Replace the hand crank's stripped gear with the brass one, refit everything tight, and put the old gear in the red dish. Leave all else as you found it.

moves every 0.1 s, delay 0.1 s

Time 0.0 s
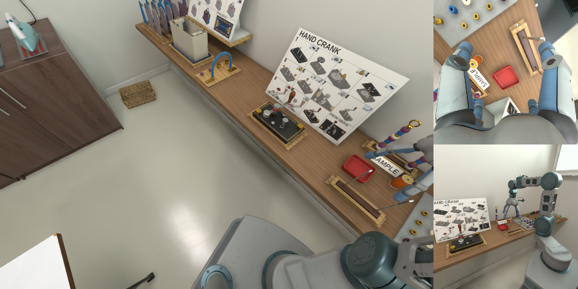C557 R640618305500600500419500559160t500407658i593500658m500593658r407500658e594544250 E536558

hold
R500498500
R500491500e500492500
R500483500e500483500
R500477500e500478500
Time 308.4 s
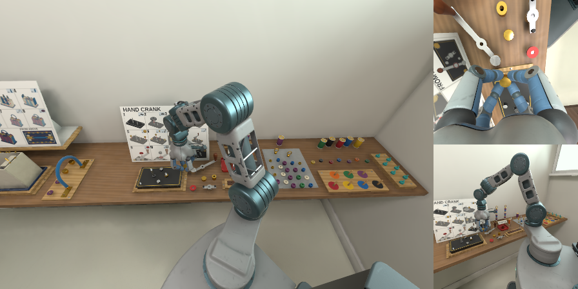C544 R463660381500600500421500439017t500480656i518500657m500517657r482500657e506554340 E457545

R488496507501450500500
R488497507500450500500
R488498507500451500500
R488497507500451500500
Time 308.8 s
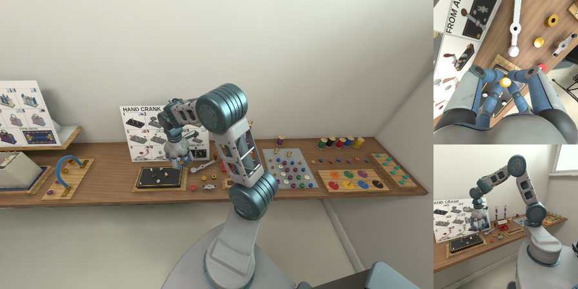C544 R457658384500600500491500400017t500481656i518500657m500517657r482500657e503556342 E457545

R489498506500453500500
R490499505501459500500
R494500503501475501500t500522488i467499478r534499477
R498500501i467499478r534499477
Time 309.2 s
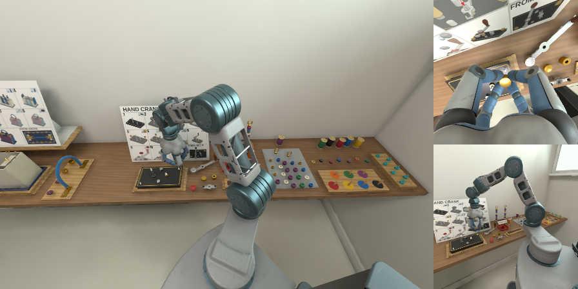C544 R453658386500600500552500415017t500480656i518500657m500517657r482500657e499557344 E457545

R500500501500499500500i467499478r534499477
Ri467499478r534499477
Ri467499478r534499477
R501499500i467499478r534499476
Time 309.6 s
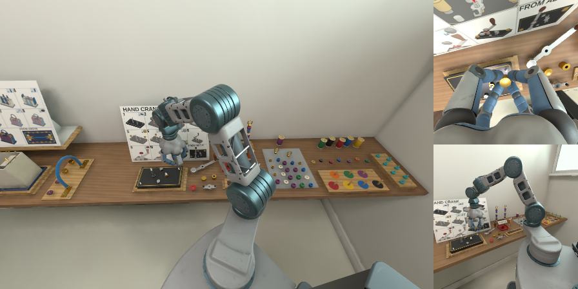C544 R452658387500600500555500416017t500480656i518500657m500517657r482500657e499557344 E457545

Ri467498478r534498476
Ri467498478r534498477
Ri467498478m500467476r534498477
Ri467498478r534498477
R500502500i467498478r534498477
R500510499i467498478r534498477
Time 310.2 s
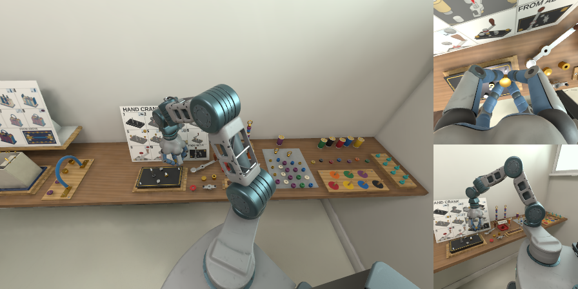C544 R453658387500600500555500416017t500480656i518500657m500517657r482500657e499557344 E457545

R501519498i467498478r534498477
R501521499i467498478r534498477
R501517500t500521488i467498478r534498477
R500513500i467498478r534498477e498509504
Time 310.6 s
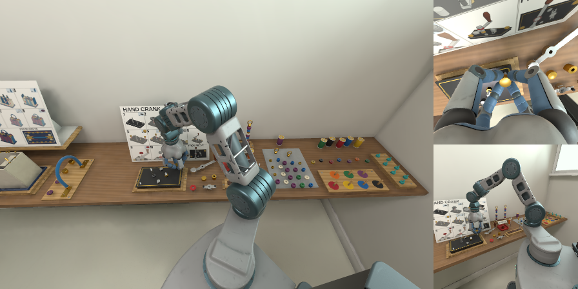C544 R453665386500600500555500416017t500480656i518500657m500517657r482500657e497559346 E457545

R500511499i467498478r534498477e498507503
R500506499i467498478r534498477
Ri467498478r534498477
Ri467498478r534498477
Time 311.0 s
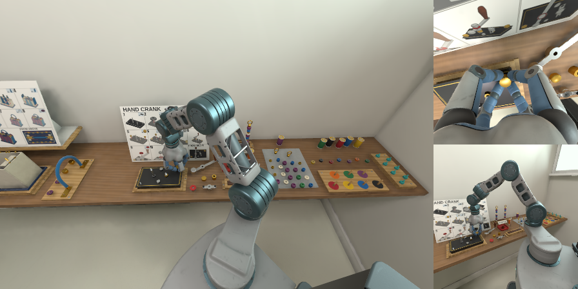C544 R453669386500600500555500416017t500480656i518500657m500517657r482500657e496561347 E457545

Ri467498478r534498477
R499500500500503500500i467498478r534498477
R499500500500521500500i467498478r534498477
R499500500500541500500i467498478r534498477
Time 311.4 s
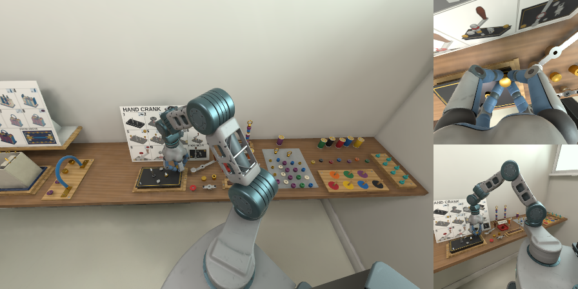C544 R453669386500600500550500413017t500480656i518500657m500517657r482500657e496561347 E457545

R499500501500551500500i467497478r534497477
R499500501500553500500i467497478r534497477
R499500501501553500500i467497477r534497476
R499500501501552500500i467497477r534497476
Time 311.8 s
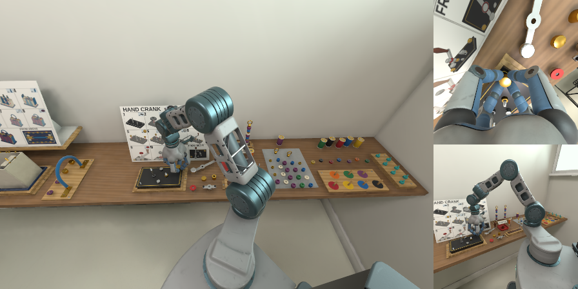C544 R453669386500600499479500402017t500480656i518500657m500517657r482500657e495561348 E457545

R500500501500552500500i467497477r534497476e501500500
R500500501500553500500i467497478r534497477
R500500501500553500500i467497478r534497477
R500500501500553500500i467497478r534497477
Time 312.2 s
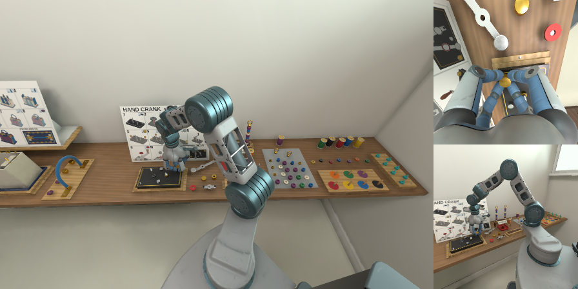C544 R452669386500600500416500446017t500480656i518500657m500517657r482500657e495560348 E457545

R500500501500552500500i467497478r534497477
R500500501500552500500i467497478r534497477
R501500501500553500500i467497478r534497477e500501501
R501500501500553500500i467497478r534497477
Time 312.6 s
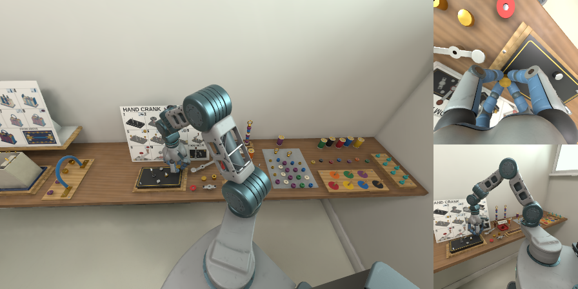C544 R452669387500600500401500510017t500480656i518500657m500517657r482500657e494559348 E457545

R501500501500552500500i467497478r534497477
R501500501499552500500i467497478r534497477
R501500500499553500500i467497478r534497477
R501500500500553500500i467497478r534497477
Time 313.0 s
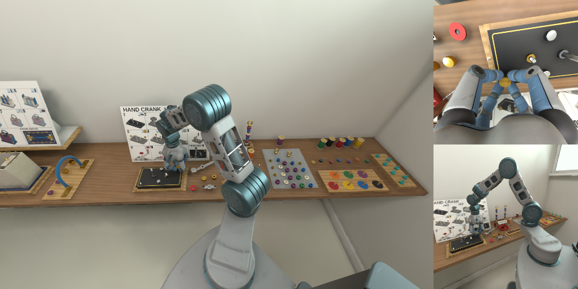C544 R453669387499600500444500583017t500480656i518500657m500517657r482500657e494559348 E457545

R501500500500553499500i467497478r534497477
R501500500500552500500i467497478r534497477e500501500
R501500500500552500500i467497478r534497477
R501500499500553500500i467497478r534497477
